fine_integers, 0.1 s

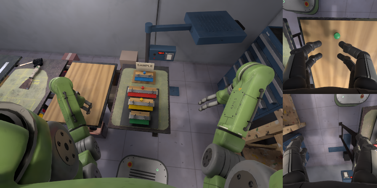R 433 -310 204, 0 0 -100, 0 100 0, 126, tips 18 -74 147, 18 74 147, -18 74 147, -18 -74 147. L 364 418 70, 0 -1 -100, -7 100 -1, 42, tips 18 29 147, 18 -29 147, -18 -29 146, -18 29 146. Base. Camera 100 12 779, 52 9 -85, 17 -99 0
43310,-31040,20428,-4,-31399,1,12610,1842,-7385,14667,1842,7366,14673,-1842,7366,14673,-1842,-7366,14673,36361,41819,6975,-1025,31366,-127,4172,1849,2916,14675,1842,-2856,14656,-1842,-2863,14646,-1842,2893,14626,0,0,0

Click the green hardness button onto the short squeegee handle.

43332,-31049,20401,-4,-31394,12,12610,1842,-7381,14669,1842,7362,14675,-1842,7362,14675,-1842,-7362,14675,35486,43472,6376,-1034,31375,11,4189,1850,2849,14687,1842,-2821,14634,-1842,-2836,14634,-1842,2855,14610,-11,-2,0
